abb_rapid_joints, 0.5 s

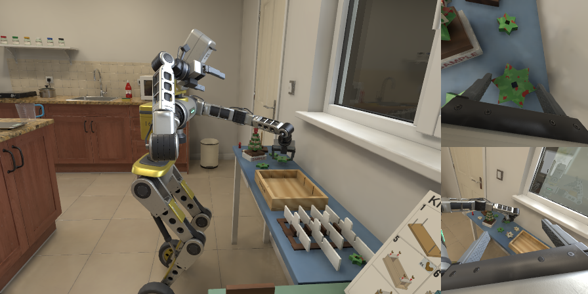R joints 59 72 30 138 -58 87 7, 230 -213 1236, 69 66 -29, 71 -56 42, 110. L joints 79 6 -85 46 -127 101 121, 589 176 823, 6 51 -86, 99 -11 0, 92. Torso joints 334. Base. Camera 361 -1225 1276, -8 96 -28, 100 10 3
T_ROB_R: MoveAbsJ [58.5,71.8,30.2,138.0,-57.8,87.0,7.2], vmax, fine, tool0;
T_ROB_R: g_MoveTo 110.0;
T_ROB_L: MoveAbsJ [78.8,6.5,-84.9,45.6,-126.6,101.5,121.5], vmax, fine, tool0;
T_ROB_L: g_MoveTo 92.5;
Set_torso [334.4];
Set_base [0.0,0.0,0.0];

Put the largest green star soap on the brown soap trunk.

T_ROB_R: MoveAbsJ [58.6,71.8,30.2,138.0,-57.8,87.0,7.2], vmax, fine, tool0;
T_ROB_L: MoveAbsJ [84.8,16.9,-83.9,54.4,-125.0,103.7,112.4], vmax, fine, tool0;
T_ROB_L: g_MoveTo 82.6;
Set_base [-0.2,0.0,0.0];
